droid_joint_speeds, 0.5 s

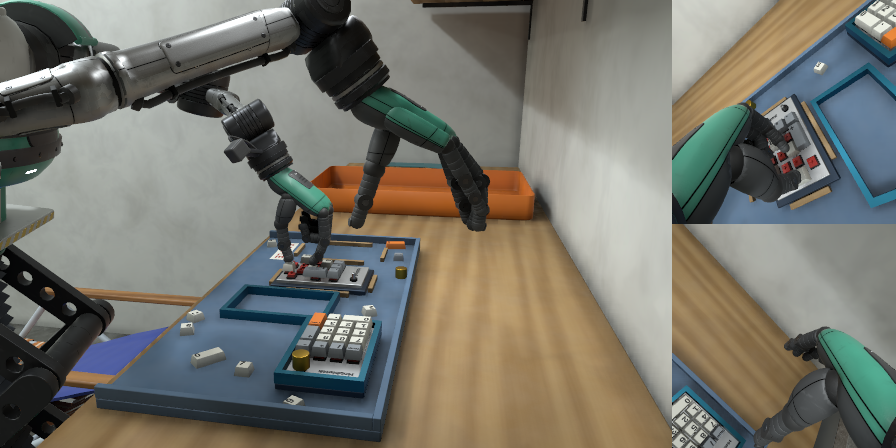R joints 79 54 -60 97 -122 77 -142, 605 -249 195, 0 0 -100, 100 0 0, 96, tips 15 -12 123, 21 106 124, 4 106 125, -13 107 122, -28 104 102. L joints 85 39 -91 112 48 -71 67, 484 42 57, -10 2 -100, -97 22 10, 14, tips 15 -25 125, 15 -65 124, 6 -43 74, -10 -40 66, -22 -39 60. Torso joints 235. Base. Camera 498 -825 347, 4 96 -27, 100 -5 -1

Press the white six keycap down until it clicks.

[0.00, 0.01, 0.00, 0.01, 0.00, 0.00, 0.00, 0.00, 0.000, 0.000, 0.000, 0.000, 0.000, 0.000, 0.000, 0.000, 0.000, 0.000, 0.000, 0.000, 0.000, 0.000, 0.000, 0.10, -0.13, 0.03, -0.06, 0.05, -0.13, 0.12, 0.86, 0.000, -0.003, -0.001, 0.000, 0.005, -0.002, 0.000, 0.000, 0.000, 0.000, 0.000, 0.000, 0.000, 0.000, 0.000, -0.001, 0.000, 0.000, 0.000]
